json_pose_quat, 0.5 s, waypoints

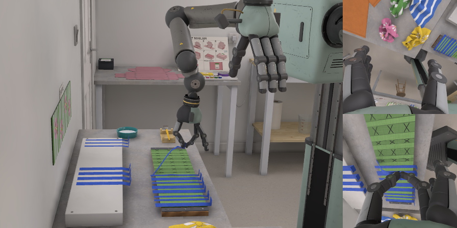R 365 -253 135, 10 -3 -99, -95 30 -11, 0, tips 0 -7 144, 23 79 145, 0 7 146, -23 78 145. L 547 424 528, 0 0 -100, 0 -100 0, 126, tips 0 76 145, 23 -74 147, 0 -74 147, -23 -74 147. Base. Camera 1093 1246 720, -39 -88 -27, -92 40 3
{"right": {"position": [0.365, -0.253, 0.135], "rotation": [0.031, -0.588, 0.807, -0.044], "gripper": 0.000, "thumb": [0.000, -0.007, 0.144], "index": [0.023, 0.079, 0.145], "middle": [0.000, 0.007, 0.146], "ring": [-0.023, 0.078, 0.145]}, "left": {"position": [0.547, 0.424, 0.528], "rotation": [0.000, 1.000, -0.001, 0.000], "gripper": 0.126, "thumb": [0.000, 0.076, 0.145], "index": [0.023, -0.074, 0.147], "middle": [0.000, -0.074, 0.147], "ring": [-0.023, -0.074, 0.147]}, "base": [0.000, 0.000, 0.000]}

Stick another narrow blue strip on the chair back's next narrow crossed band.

{"right": {"position": [0.320, -0.238, 0.053], "rotation": [0.007, -0.588, 0.809, -0.008], "thumb": [0.000, 0.003, 0.139], "middle": [0.000, -0.011, 0.137], "ring": [-0.023, 0.079, 0.145]}, "left": {"position": [0.548, 0.423, 0.528]}, "base": [0.000, 0.001, 0.000]}
